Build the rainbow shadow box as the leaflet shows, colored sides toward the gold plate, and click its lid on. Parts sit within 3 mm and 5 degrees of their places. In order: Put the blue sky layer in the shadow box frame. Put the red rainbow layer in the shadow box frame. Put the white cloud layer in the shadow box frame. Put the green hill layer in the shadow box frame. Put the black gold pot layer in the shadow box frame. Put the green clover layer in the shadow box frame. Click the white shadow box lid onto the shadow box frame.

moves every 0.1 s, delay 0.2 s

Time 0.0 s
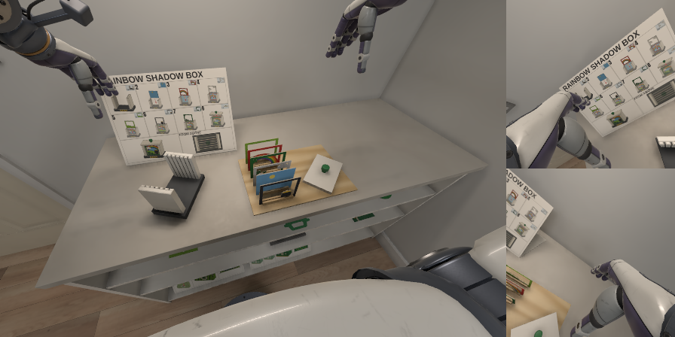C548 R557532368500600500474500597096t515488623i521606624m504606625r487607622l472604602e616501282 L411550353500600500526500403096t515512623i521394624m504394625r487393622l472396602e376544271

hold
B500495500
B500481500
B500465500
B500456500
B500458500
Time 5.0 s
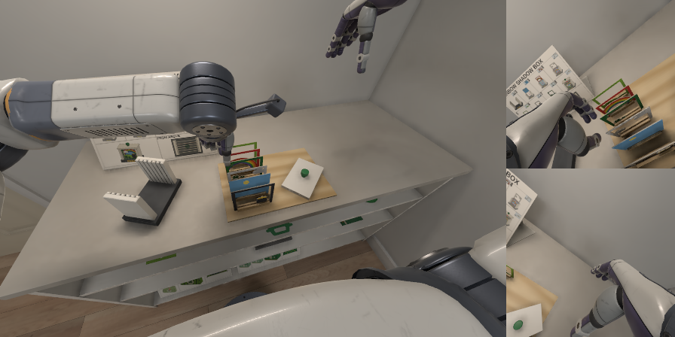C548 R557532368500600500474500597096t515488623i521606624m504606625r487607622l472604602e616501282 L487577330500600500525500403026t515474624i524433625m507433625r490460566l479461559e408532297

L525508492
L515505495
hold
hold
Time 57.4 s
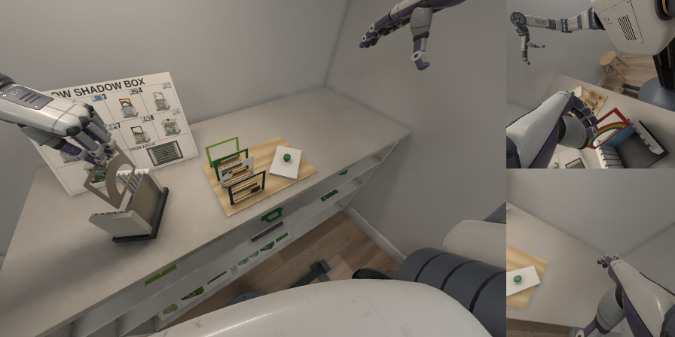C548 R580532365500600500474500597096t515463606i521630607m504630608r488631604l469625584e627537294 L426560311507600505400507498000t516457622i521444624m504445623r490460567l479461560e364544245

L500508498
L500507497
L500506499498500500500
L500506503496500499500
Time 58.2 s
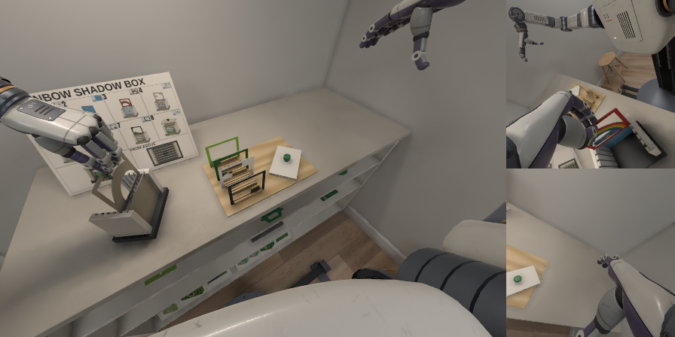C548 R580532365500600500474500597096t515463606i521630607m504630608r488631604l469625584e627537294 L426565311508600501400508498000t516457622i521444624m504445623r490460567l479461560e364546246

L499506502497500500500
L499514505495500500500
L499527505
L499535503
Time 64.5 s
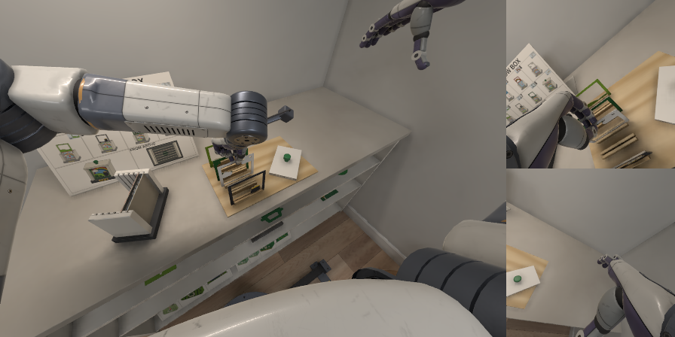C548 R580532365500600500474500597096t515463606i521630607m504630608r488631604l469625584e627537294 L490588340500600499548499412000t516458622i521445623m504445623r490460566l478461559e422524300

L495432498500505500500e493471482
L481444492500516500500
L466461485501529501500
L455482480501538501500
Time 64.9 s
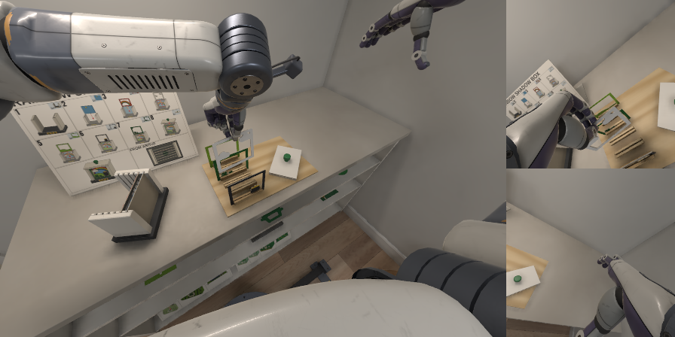C548 R580532365500600500474500597096t515463606i521630607m504630608r488631604l469625584e627537294 L490564340500600500546500411000t516458622i521444624m504446623r490460566l478461559e421513294

L451493479501542501500
L451500479501542501500
L453501479501542501500e436537454
L453500479501542501500e444538451
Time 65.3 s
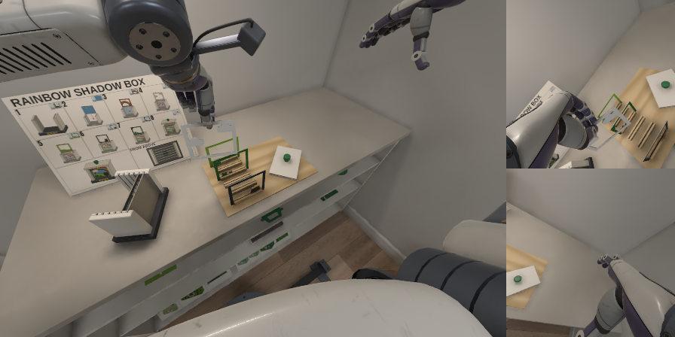C548 R580532365500600500474500597096t515463606i521630607m504630608r488631604l469625584e627537294 L475554333499600501504501400000t516458622i521444624m504446623r490460566l478461559e397516283

L452500479501542500500e453539451
L452500479501542500500e462538454
L452501480501543500500e472534460
L452500480501543500500e480529467
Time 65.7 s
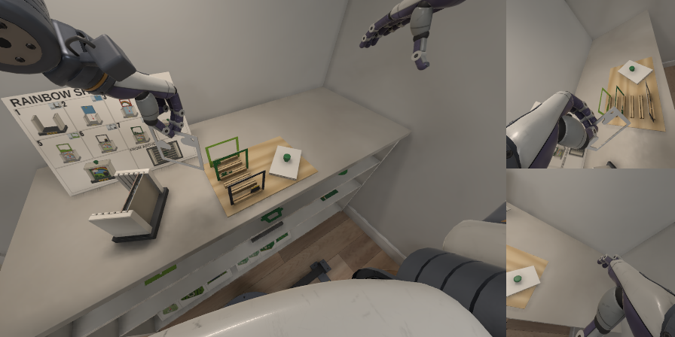C548 R580532365500600500474500597096t515463606i521630607m504630608r488631604l469625584e627537294 L457554325499600504452503412000t516458622i521444624m504446623r490460566l478461559e375530265

L452500479501543499500e486523473
L452501479501543499500
L454504480500541499500
L462510484500534499500
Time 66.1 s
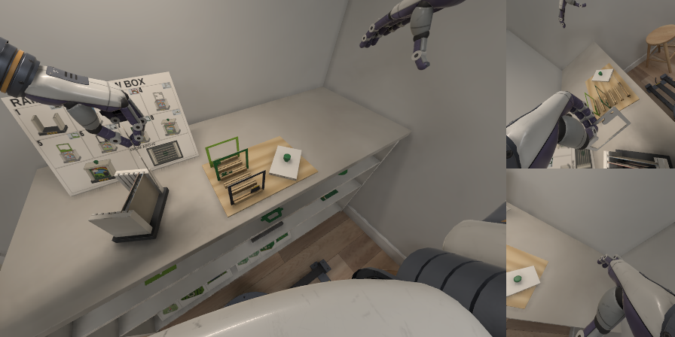C548 R580532365500600500474500597096t515463606i521630607m504630608r488631604l469625584e627537294 L437554317503600506410505457000t516458622i521444624m504446623r490460566l478461559e365544249

L473515489499525500500
L486512494499514500500
L495506498
L499501500
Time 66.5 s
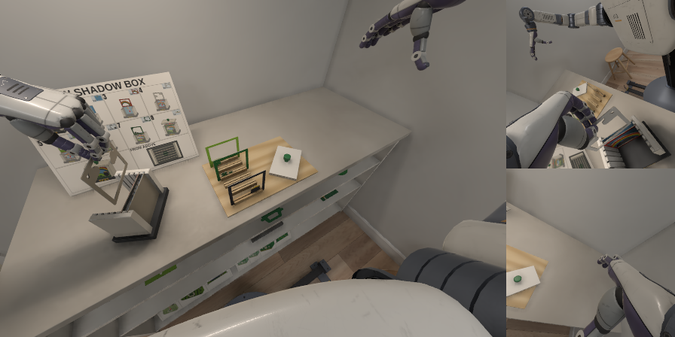C548 R580532365500600500474500597096t515463606i521630607m504630608r488631604l469625584e627537294 L424557311506600506400507494000t516458622i521444624m504446623r490460566l478461559e364548247

hold
hold
L500503500501502499500
L500505499502504497500
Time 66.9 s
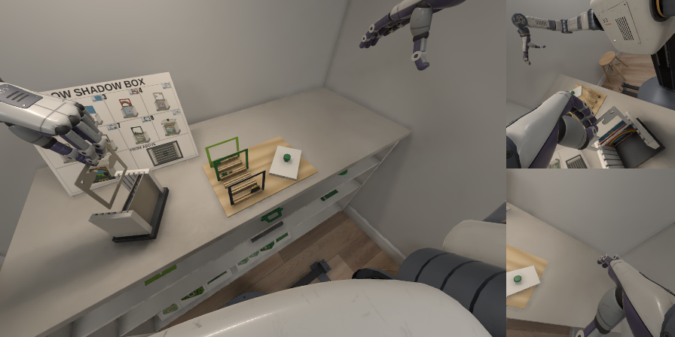C548 R580532365500600500474500597096t515463606i521630607m504630608r488631604l469625584e627537294 L423558311506600505400506499000t516458622i521444624m504446623r490460566l478461559e364548247

L500507499502504497500
L499507500
L500508500
L500508500
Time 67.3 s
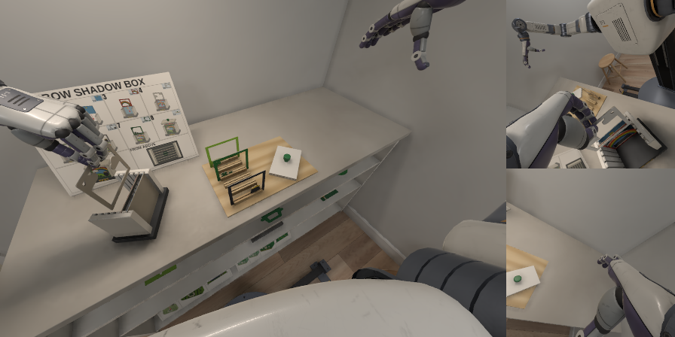C548 R580532365500600500474500597096t515463606i521630607m504630608r488631604l469625584e627537294 L423560311509599506400509502000t516458622i521444624m504446623r490460566l478461559e364550246

L500508498
L500506497
L500506499498500500500
L500506503497500500500
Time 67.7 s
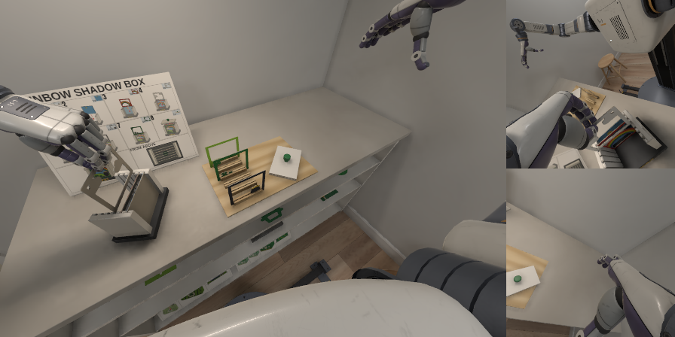C548 R580532365500600500474500597096t515463606i521630607m504630608r488631604l469625584e627537294 L423563310509599507400509503000t516458622i521444624m504446623r490460566l478461559e364551245

L500505504497500499500
hold
L500501500499500500500
hold
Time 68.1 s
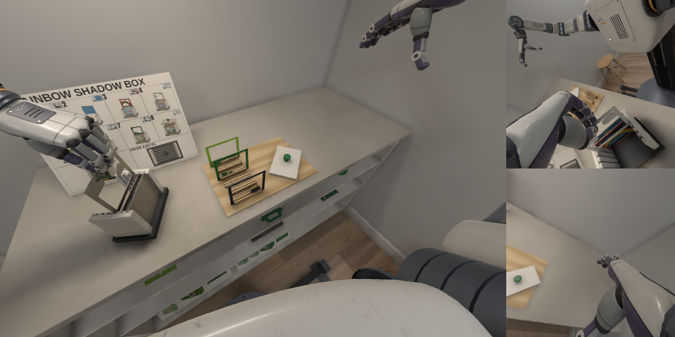C548 R580532365500600500474500597096t515463606i521630607m504630608r488631604l469625584e627537294 L423565311510599504401510503000t516458622i521444624m504446623r490460566l478461559e364552246

hold
L500506502498500499500
L499514504496501499500
L499526504
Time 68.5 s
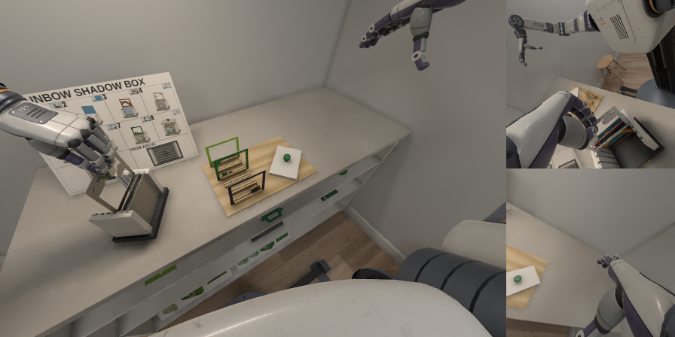C548 R580532365500600500474500597096t515463606i521630607m504630608r488631604l469625584e627537294 L423565311510599503401510503000t516458622i521444624m504446623r490460566l478461559e364552246

L499535503e498508494
L500539500
L500537499
L500528499
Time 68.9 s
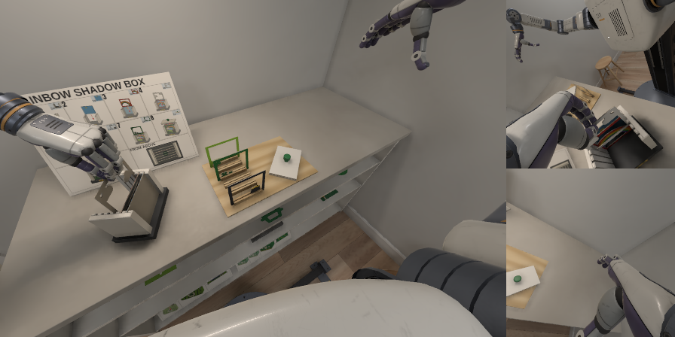C548 R580532365500600500474500597096t515463606i521630607m504630608r488631604l469625584e627537294 L423574312511599499401511503000t516458622i521444624m504446623r490460566l478461559e364554246

L500518500
L500508500
L500503500
hold
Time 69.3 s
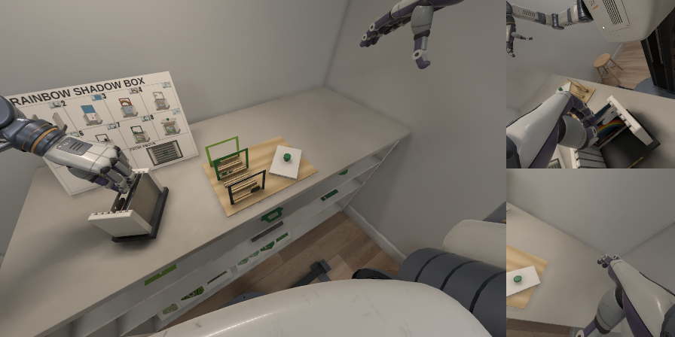C548 R580531365500600500474500597096t515463606i521630607m504630608r488631604l469625584e627536294 L423584312511599499401511503000t516458622i521444624m504446623r490460566l478461559e364557244

hold
L500498500t501494498i500504499m500503499
L499496500t500498499i500501499m500501499
L499493500t500501500i500499500m500499500
L499489501500499500500t500503500i500497500m500497500
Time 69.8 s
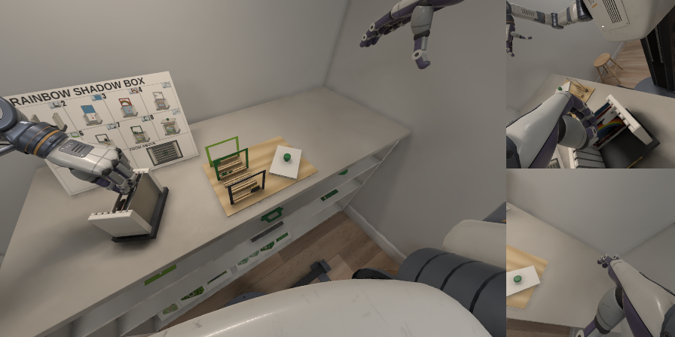C548 R580531365500600500474500597096t515463606i521630607m504630608r488631604l469625584e627536294 L423585312511599499401511503000t516458622i521444624m504446623r490460566l478461559e363557244

L501482503500497500500t500505500i500496500m500495500
L506476506500493500500
L516477516500482501500t500506501i500497501m500495501
L527483525499471502500t499506501i501497501m501496501
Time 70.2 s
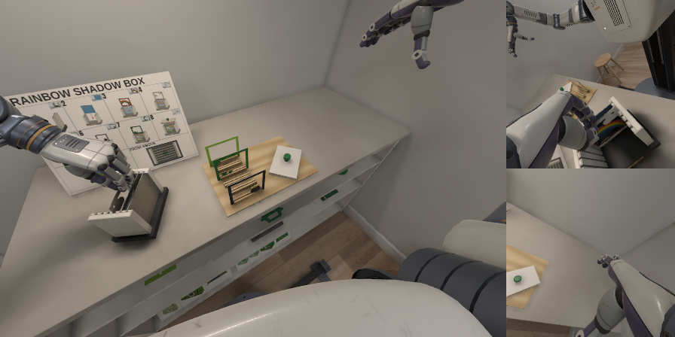C548 R580531365500600500474500597096t515463606i521630607m504630608r488631604l469625584e627536294 L422581312511599500401511502003t516460622i521441624m504443623r490460566l478461559e364556244

L533491532499464502500t499506502i502497501m501496502e504488512
L535497533500462501500t499505501m502497501
L535499534500461501500t500504501i502498501
L535500533500461502500
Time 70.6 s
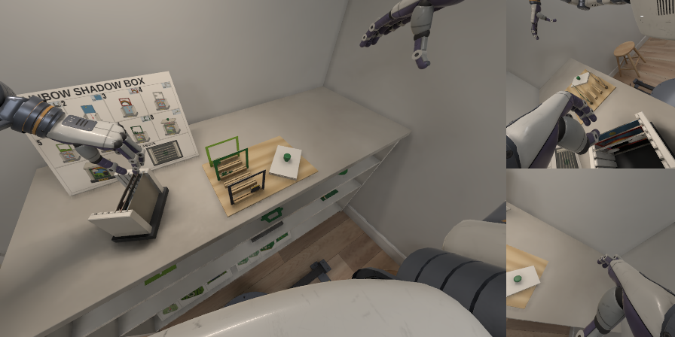C548 R580531365500600500474500597096t515463606i521630607m504630608r488631604l469625584e627536294 L430574320508600501405508470015t515467623i522437625m505438624r490460566l478461559e365553248

L535500533500461502500m500499500
L535501534500462502500l501500501
L535500534500462501500
L535500534499461501500e533477549
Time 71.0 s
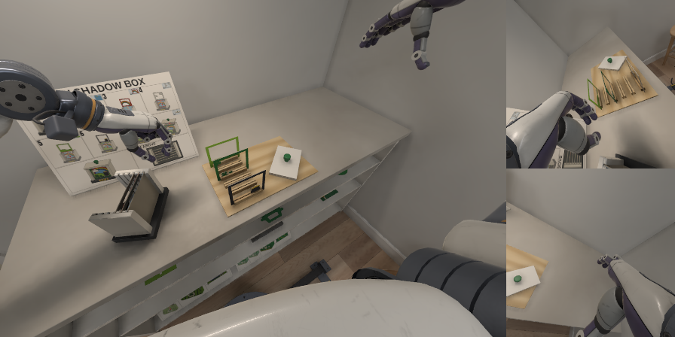C548 R580532365500600500474500597096t515463606i521630607m504630608r488631604l469625584e627537294 L443574333504600504431506428020t515471624i524435626m506436625r490460566l478461559e368548258

L535500534499461501500e540477551
L535500534499461501500e548477552
L535501535499461501500e555480551
L535502535499461501500e561483548
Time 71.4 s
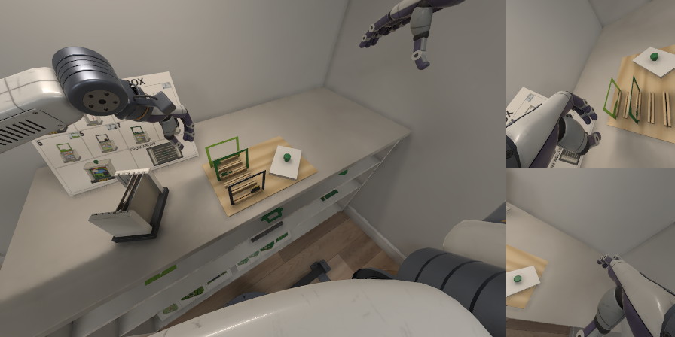C548 R580532365500600500474500597096t515463606i521630607m504630608r488631604l469625584e627536294 L458574347501600503480503402021t515471624i524435626m506435625r490460566l479461560e385538280

L534507534498462501500e565489544
L533513532498463500500e566496539
L524521523499473500500e550503527
L514525513500484501500
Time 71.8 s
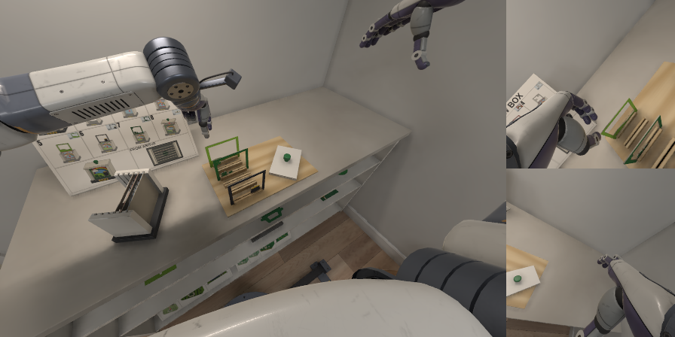C548 R580532365500600500474500597096t515463606i521630607m504630608r488631604l469625584e627536294 L469575358500600501524501403021t515471624i524435626m506435625r490460566l479461560e402534293

L504518505500493501500
hold
hold
hold
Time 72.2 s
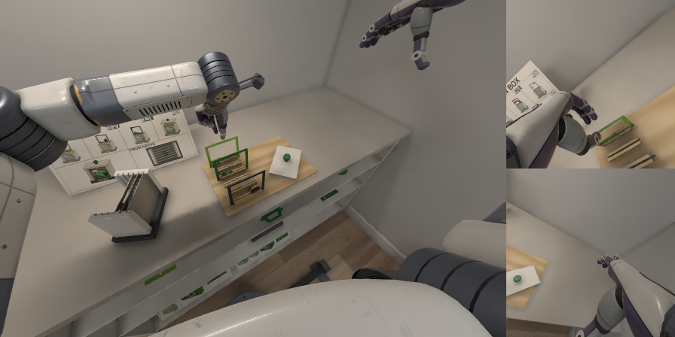C548 R580532365500600500474500597096t515463606i521630607m504630608r488631604l469625584e627537294 L476583365500600500548500412021t515471624i524435626m506435625r490460566l479461560e416536301

hold
L500511500t500496500i500506499m500504500
L500520500501501499500
L500524500i500506500m500504500
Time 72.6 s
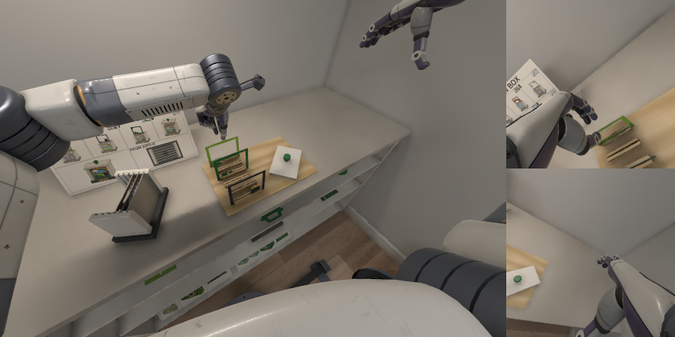C548 R580532365500600500474500597096t515463606i521630607m504630608r488631604l469625584e627537294 L476583365500600500549500413021t515471624i524435626m506435625r490460566l479461560e416536301

L500519500t500497500m500504500
L500511500t500497500
Lt499500500m500501500
Lt500495499i499503499m500502499r500500499l500500499
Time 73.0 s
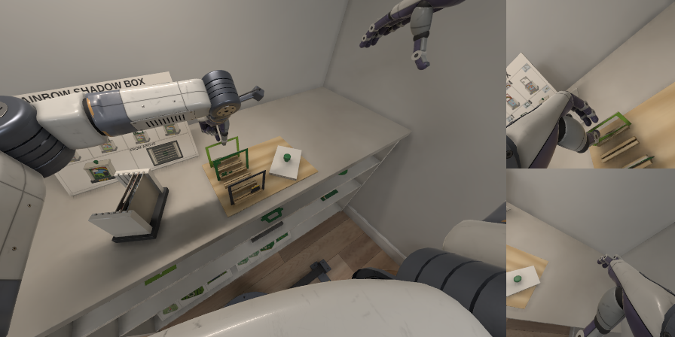C548 R580532365500600500474500597096t515463606i521630607m504630608r488631604l469625584e627537294 L476591365501600500548500412010t515467624i524442626m506440625r490460566l479461560e415541302

Lt500499500i500501500m500501500r500500501
Lt501495499i499503499m500503499r500500499
Lt501491498i498505498m499505498
Lt501490497
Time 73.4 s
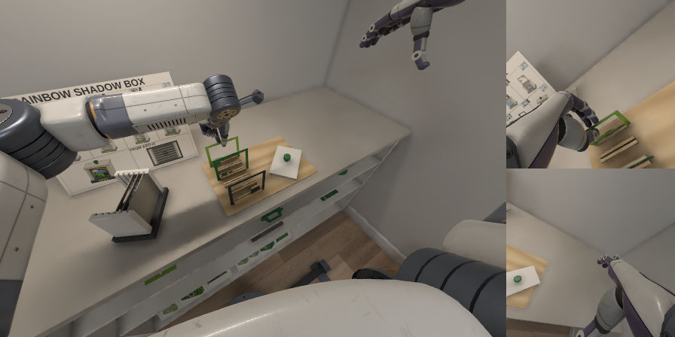C548 R580532365500600500474500597096t515463606i521630607m504630608r488631604l469625584e627537294 L476592365501600501548500412006t515464624i523444625m506442625r490460565l479461559e415541302

Lt501490497i498505498m499505498
Lt502489495i499505498m499505497
Li499505498
hold
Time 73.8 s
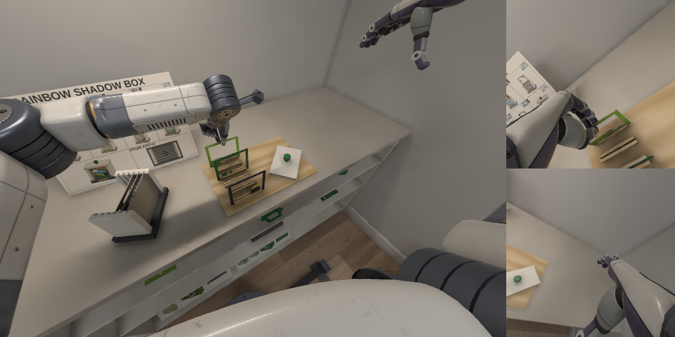C548 R580532365500600500474500597096t515463606i521630607m504630608r488631604l469625584e627537294 L476592365501600501548500412000t516459623i522446624m505446623r490460565l479461559e415541302

Lm500505497
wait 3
L500488500
L500474500
L500454500e503474496
L500441500
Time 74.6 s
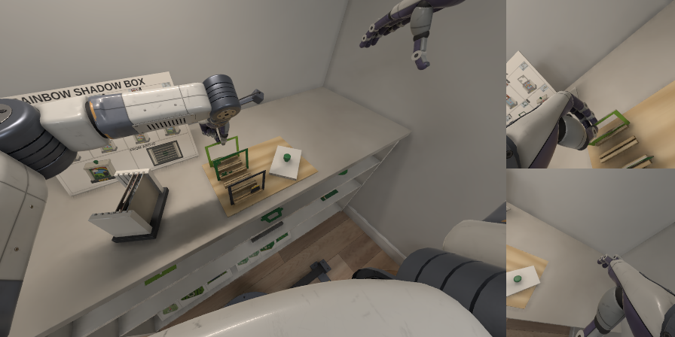C548 R580532365500600500474500597096t515463606i521630607m504630608r488631604l469625584e627537294 L476589365501600501548500412000t516459622i521446624m504446622r490460565l479461559e415539301

L499431499500501501500
L496432495499505501500
L485446484500517501500
L471463473500529501500e450490471
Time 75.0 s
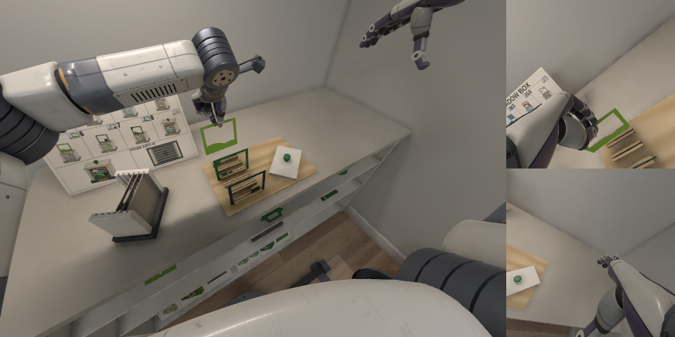C548 R580532365500600500474500597096t515463606i521630607m504630608r488631604l469625584e627537294 L476570365500600501548500412000t516458622i521445624m504447622r490460565l479461559e416530300

L461481464501538501500
L458492461501541501500
L460500460501543501500
L460502461501543500500
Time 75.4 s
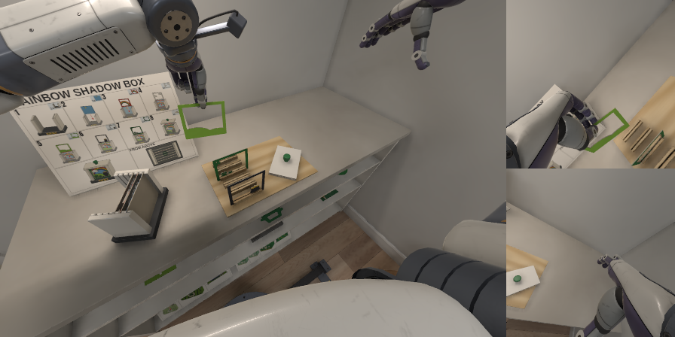C548 R580532365500600500474500597096t515463606i521630607m504630608r488631604l469625584e627537294 L467554356499600501518501402000t516458622i521445624m504447622r490460565l479461559e402525290

L460502461501543500500
L459501461501542500500e458527451
L459501461501543500500
L460501461501543499500
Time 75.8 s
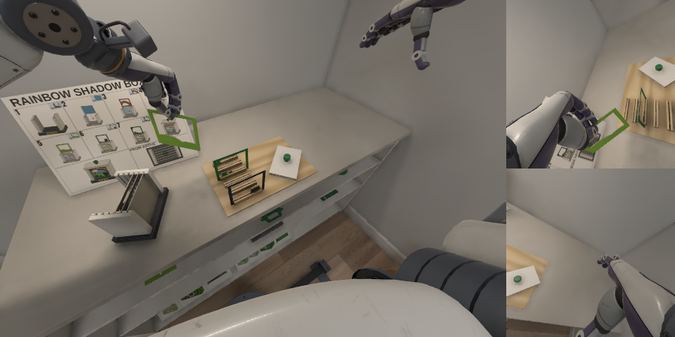C548 R580532365500600500474500597096t515463606i521630607m504630608r488631604l469625584e627537294 L452554341499600504463503407000t516458622i521445624m504447622r490460565l479461559e379536273

L460501461501543499500
L459501462501542499500
L459502462501542499500
L461505463500541499500
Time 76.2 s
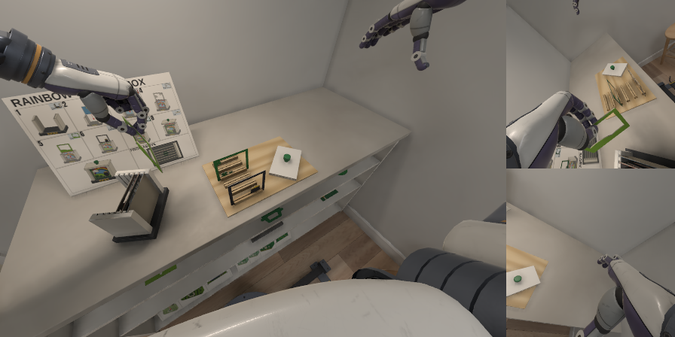C548 R580532365500600500474500597096t515463606i521630607m504630608r488631604l469625584e627537294 L435554325502600507416505446000t516458622i521445624m504447622r490460565l479461559e367547254

L468511469500535499500e494511483
L477515478499525499500
L488513489499513499500
L495507496499505500500
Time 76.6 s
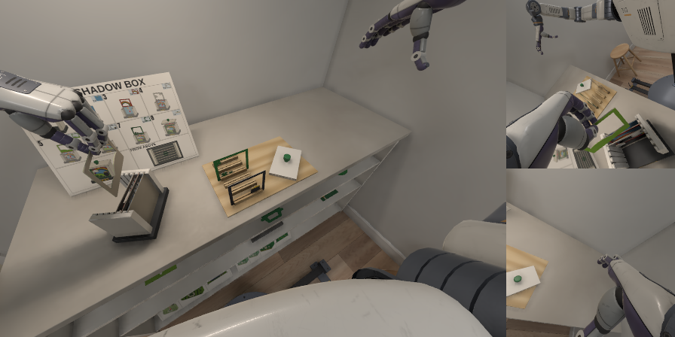C548 R580532365500600500474500597096t515463606i521630607m504630608r488631604l469625584e627537294 L423555313506600507401507488000t516458622i521445624m504447622r490460565l479461559e365551249

hold
hold
hold
L500501500498501499500
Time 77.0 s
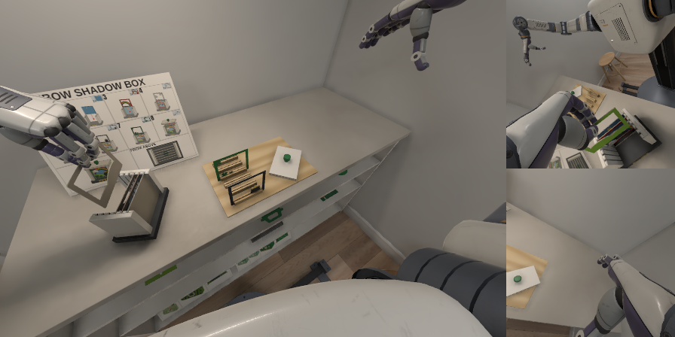C548 R580532365500600500474500597096t515463606i521630607m504630608r488631604l469625584e627537294 L419559310507600506400507500000t516458622i521445624m504447622r490460565l479461559e364552247

L500502500497502498500
L500503500497502497500
L500504500497502498500
L500504500
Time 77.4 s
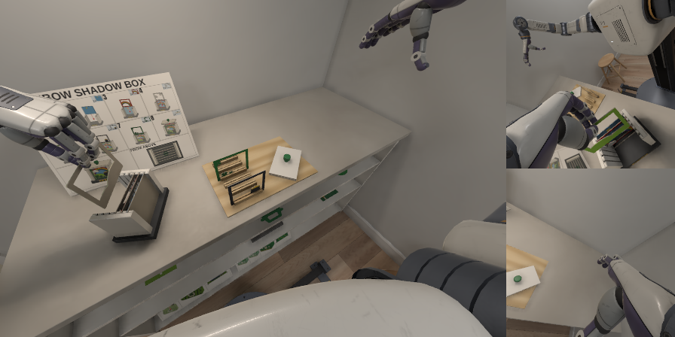C548 R580532365500600500474500597096t515463606i521630607m504630608r488631604l469625584e627537294 L419559310508600504400508501000t516458622i521445624m504447622r490460565l479461559e364553248

L500505500
L500507500
L500509499
L500508498
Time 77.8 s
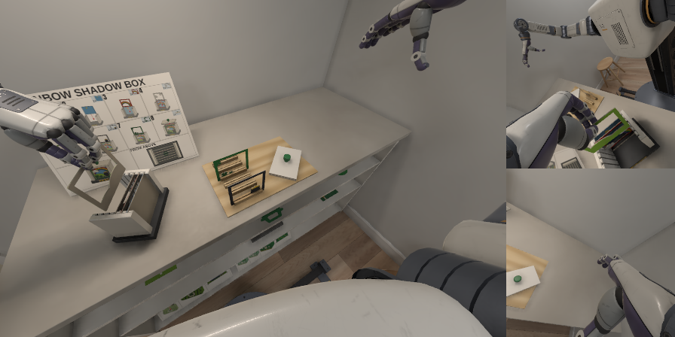C548 R580532365500600500474500597096t515463606i521630607m504630608r488631604l469625584e627537294 L420560310510599501401510503000t516458622i521445624m504447622r490460565l479461559e365553248

L501507497
L500506500498500499500
L500506503496500499500
L500505504
